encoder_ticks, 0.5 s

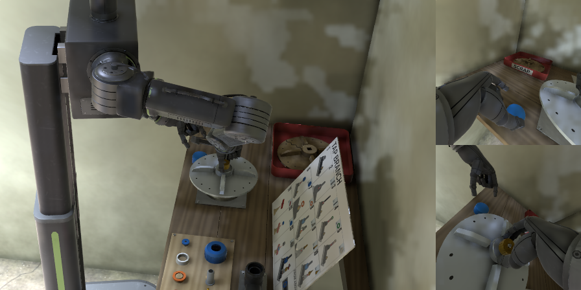R joints 87 20 -134 112 19 -28 74, 377 13 102, 0 -1 -100, 41 91 -1, 34, tips 11 15 105, 20 61 105, 6 62 105, -8 33 53, -18 33 47. L joints -43 27 -15 123 -37 -26 117, 313 175 75, 47 -57 -67, -77 -63 -1, 43, tips 13 -1 105, 13 -77 106, 5 -36 62, -9 -34 55, -18 -33 50. Torso joints 899. Base. Camera 93 -1470 1279, 14 79 -59, 99 -13 6
3038,2280,527,3319,2265,1734,2887,34,11,15,105,20,61,105,6,62,105,-8,33,53,-18,33,47,1564,2358,1876,3450,1622,1748,3376,43,13,-1,105,13,-77,106,5,-36,62,-9,-34,55,-18,-33,50,899,0,0,2048

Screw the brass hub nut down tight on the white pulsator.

3128,2105,404,3054,1928,2404,2816,25,13,17,105,20,56,106,6,56,105,-8,33,56,-18,33,50,1564,2358,1876,3450,1622,1748,3375,43,13,-1,105,13,-77,106,5,-36,62,-9,-34,54,-18,-33,50,899,0,0,2048
